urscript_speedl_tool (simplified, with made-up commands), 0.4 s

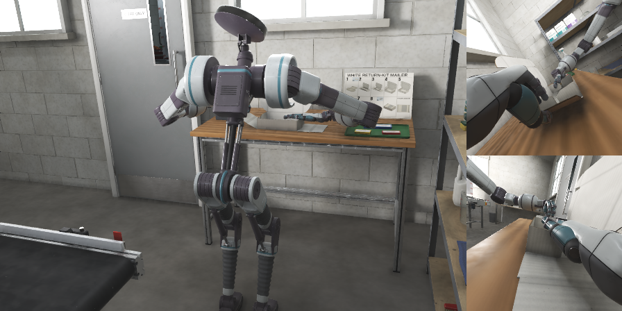R 359 715 2454, -61 79 -8, -69 -47 56, 35, tips 73 128 92, 38 178 119, 6 189 126. L 39 622 2633, 65 74 -18, -71 68 19, 28, tips 22 -33 153, 29 -82 155, 6 -82 154. Base. Camera 1519, -2 33 95, 100 5 0

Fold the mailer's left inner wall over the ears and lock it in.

right: speedl(in_tool([0.000, 0.000, 0.000, 0.00, 0.00, 0.00]), a=5)
right: rq_move(182)
right: set_thumb([-0.008, 0.003, -0.001])
right: set_index([0.000, 0.000, 0.000])
right: set_middle([0.001, 0.000, -0.003])
left: speedl(in_tool([0.018, -0.182, -0.008, -0.23, 0.00, 0.00]), a=5)
left: rq_move(194)
left: set_thumb([0.000, 0.000, 0.000])
left: set_index([0.000, 0.000, 0.000])
left: set_middle([0.000, 0.000, 0.000])
set_base([0.000, 0.000, 0.000])
